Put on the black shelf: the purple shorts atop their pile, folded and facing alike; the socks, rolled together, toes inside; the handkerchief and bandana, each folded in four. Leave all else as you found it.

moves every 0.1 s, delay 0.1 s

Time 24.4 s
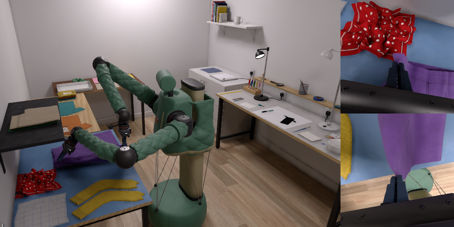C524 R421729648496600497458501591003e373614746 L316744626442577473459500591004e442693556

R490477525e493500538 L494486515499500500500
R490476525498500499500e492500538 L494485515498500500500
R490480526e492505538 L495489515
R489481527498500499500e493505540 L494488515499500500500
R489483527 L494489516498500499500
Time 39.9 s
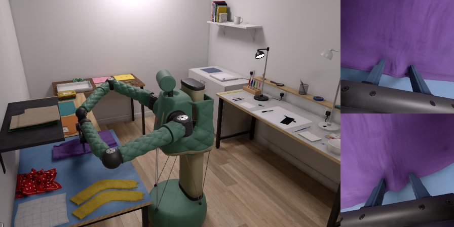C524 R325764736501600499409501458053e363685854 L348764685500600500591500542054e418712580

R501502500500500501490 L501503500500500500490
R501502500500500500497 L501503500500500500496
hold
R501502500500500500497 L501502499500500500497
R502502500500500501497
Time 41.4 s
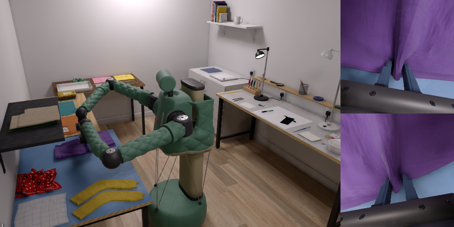C524 R325764736501600499409500459017e363685854 L348764685500600500591500542017e418712580

R501502500501500500494 L501503499500500500493
hold
R501502500500500501494 L501503499500500500494
R502502500500500501494 L502503499500500500494
L502503499500500500495
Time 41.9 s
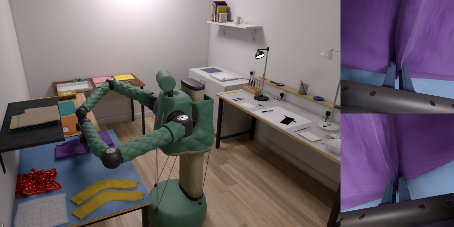C524 R325764736500600499409500459008e363685854 L348764685500600500591500542009e418711580

R501503500 L502503499500500500495
L502503499500500500495
R501502501
hold
hold
R501498500 L501498499
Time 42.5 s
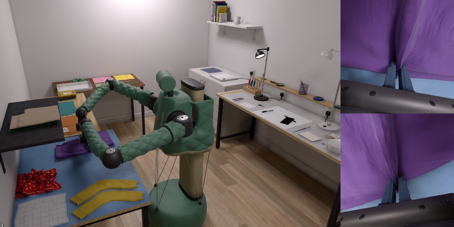C524 R325764736500600499409500459008e363685854 L348764685499600500591501542008e418711580

R502493500 L502493499
R502486500 L502487499
R502479500 L502481499
R502476500 L502478499
R502476500 L503478500
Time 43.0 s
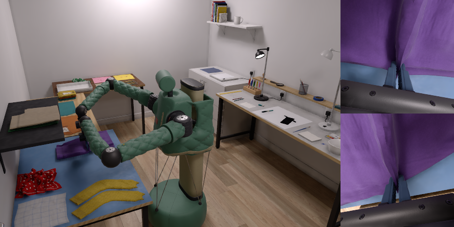C524 R325758736500600499409500459008e364684855 L348758685500600500591500542007e418709580

R501477500e499493497 L502478500
R501478500e499490496 L501478500500501499500
R501478500e499493497 L501479500
R501478500 L501479500
R501478500 L502478500
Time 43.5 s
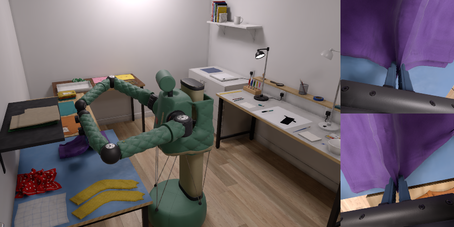C524 R325747736500600499409500459008e365680856 L348747685501600500591499541007e417703580

R501477499 L502478499
R502477499501499500500 L502478499e498488503
R502479500 L501479499e498489503
R501482500 L501482500
R501486500 L501487500
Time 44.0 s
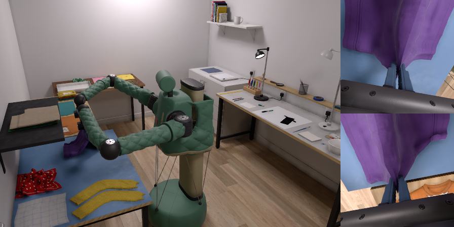C524 R325736736500600500409500458008e366677856 L348736685501600500591499541007e417697580

R502493499
L501497499
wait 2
R501498500
hold
R501496500 L502496500
R502489499e498496497 L502489499
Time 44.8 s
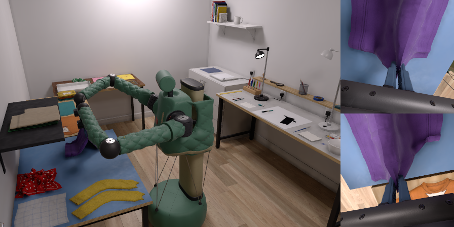C524 R325734736500600500409500458008e366676856 L348734685501600500591499541007e417695581

R503479499499500501500e500492498 L502479498499500501500
R503468498499500502500e500490497 L503468497499500502500
R504461498499500503500e500490496 L504462498499500503500
R504460496499500503500e500488495 L504460496499500503500
R503459495499500503500e499487494 L504459495499500502500e505467501
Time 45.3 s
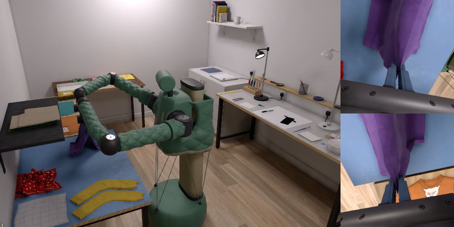C524 R326722736498600499409498458008e367672856 L349722684498600499591502541007e418688581

R503460495499500502500e498488493 L504461494499500502500e508460501
R504460495499500502500e498487492 L504460494499500503500e507468501
R504460494499500503500e498487491 L504461494499500502500e504480502
R503461493499500503500e498487490 L503460493499500503500e505477502
R503460492499500504500e498487491 L503460491498500504500e512464501
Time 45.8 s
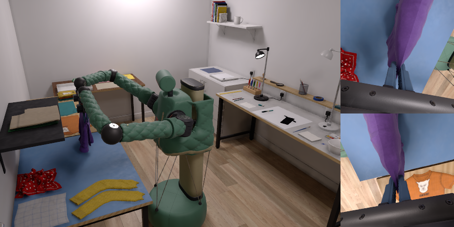C524 R327701733493600497409492458008e368664854 L350701682494600497591507541007e422671580

R504460491498500505500e499486491 L503460490497500506500e514463501
R504460490497500506500e499486491 L504460489497500506500e512473500
R504461488497500506500e498486489 L504461488497500506500e510482499
R504462486498500506500e498485487 L504462486497500506500e510484498
R504463486498500506500e498485487 L504463485497500506500e510485498
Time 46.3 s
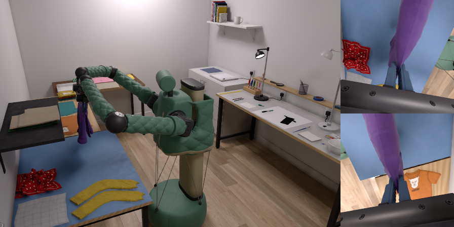C524 R328680728484598492411483459008e369655850 L351680676484598492590517541007e430653579

R505461485497500506500e498485487 L504462485498500506500e511484498
R506462484497500506500e498484486 L505461486497500506500e518473499
R505463484498500506500e498484485 L506462484497500506500e522469499
R505461484497500507500e498483483 L506461484497500506500e519477498
R505462483497500507500e498484483 L504463483497500506500e514486498
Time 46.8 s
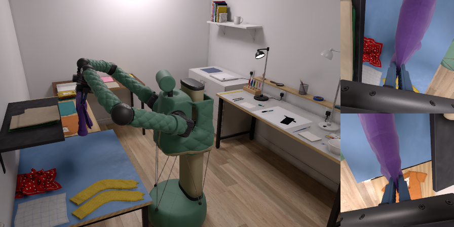C524 R330661720474596488413472460008e369646844 L353661668474596488587529540007e441640577

R504464483497500506500e498484483 L503464483497500506500e511490498
R503463482497500506500e499483482 L503462482497500507500e512490497
R504462482497500507500 L504463482497500507500e512490498
R504462482497500507500 L504463482497500507500e511491498
R502463482497500507500 L501462482497500507500e510491499
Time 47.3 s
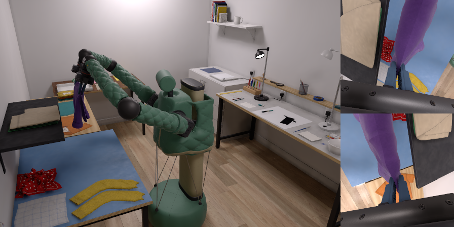C524 R331642711463591483417460462008e371636836 L354642659464592483583540538007e450631576

R497463481497500508500 L497463480496500508500
R494465479497500508500 L494466479496500508500
R491466477496500508500 L491466477497500508500
R489468476496500507500e498486476 L489468477497500507500
R488468476497500507500 L487468477496500507500
